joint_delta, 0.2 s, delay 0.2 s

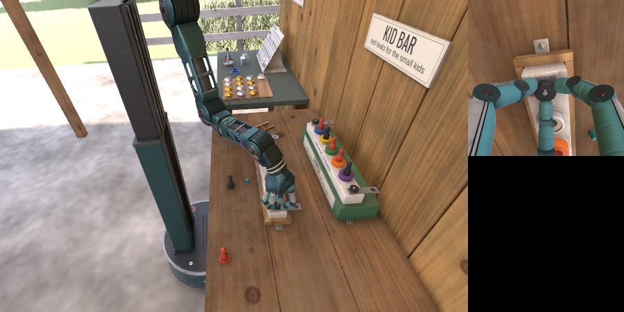R joints 59 15 82 13 -60 160, 332 -380 74, 0 0 -100, -74 67 0, 24, tips 0 -21 152, 17 10 152, -18 10 153. Torso joints 840. Base. Camera 155 -908 747, 5 77 -64, 99 -11 -5

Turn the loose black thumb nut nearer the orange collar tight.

R545538445695380142511t500494499i506503499m495504499 B500500500
